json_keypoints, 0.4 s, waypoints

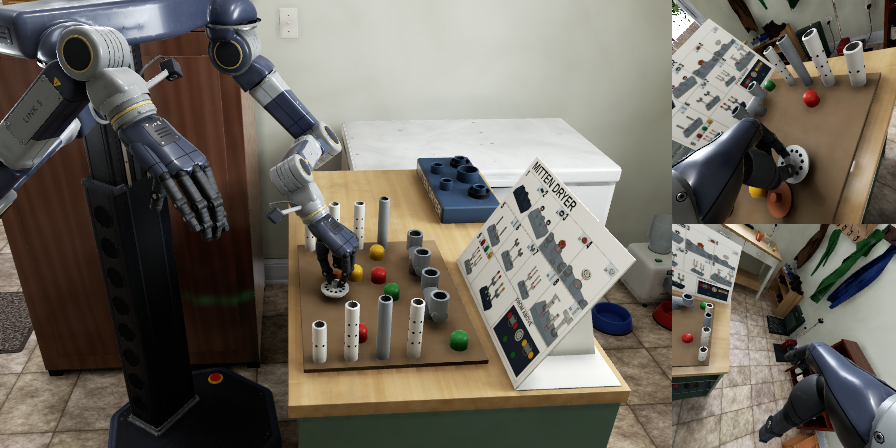R 464 -363 370, 0 0 -100, 100 0 0, 96, tips 15 -12 123, 21 106 124, 4 106 125, -13 107 122, -28 104 102. L 478 13 52, 0 0 -100, -100 -2 0, 0, tips 15 -37 125, 16 -59 125, 7 -44 66, -10 -41 58, -21 -39 53. Base. Camera 1016 -884 756, -45 75 -48, 86 52 1
{"right": {"points": [464.5, -363.0, 490.0, 406.2, -362.8, 370.1, 522.2, -362.8, 369.8], "thumb": [15.0, -12.0, 123.1], "index": [21.1, 105.7, 124.2], "middle": [4.0, 106.3, 125.3], "ring": [-12.5, 106.7, 121.6], "little": [-28.1, 104.4, 102.2]}, "left": {"points": [477.5, 12.4, 171.6, 467.6, 12.4, 51.6, 487.6, 12.8, 51.6], "thumb": [15.2, -37.0, 124.5], "index": [16.0, -59.3, 125.5], "middle": [6.8, -43.7, 66.4], "ring": [-9.8, -41.3, 58.3], "little": [-21.0, -38.9, 53.2]}, "base": [0.0, 0.0, 0.000]}

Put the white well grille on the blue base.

{"right": {"points": [464.4, -363.0, 490.0, 406.1, -362.8, 370.1, 522.1, -362.8, 369.9]}, "left": {"points": [477.0, 12.8, 192.1, 467.1, 12.9, 72.1, 487.1, 13.2, 72.1], "thumb": [17.1, -54.5, 118.4], "index": [18.7, -42.1, 119.2], "middle": [6.8, -44.8, 63.0], "ring": [-10.7, -42.5, 56.0], "little": [-20.9, -39.9, 52.0]}, "base": [0.0, -0.3, 0.000]}
